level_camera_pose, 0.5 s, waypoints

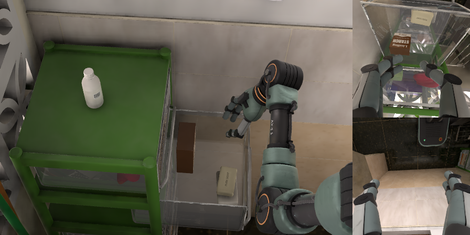R 879 896 594, 0 100 0, -100 0 9, 126, tips 0 -75 146, 12 74 147, -12 74 147. L 128 1192 842, -46 89 6, -7 3 -100, 34, tips 0 26 146, 12 -25 146, -12 -25 147. Camera 1476, -1 81 59, 100 1 0
R720724399500600500400500509126t500500500i500500500m500500500 L532798460454589506493503400034t500500500i500500500m500500500

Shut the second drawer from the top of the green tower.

L552821456455589503493500400034m500499500
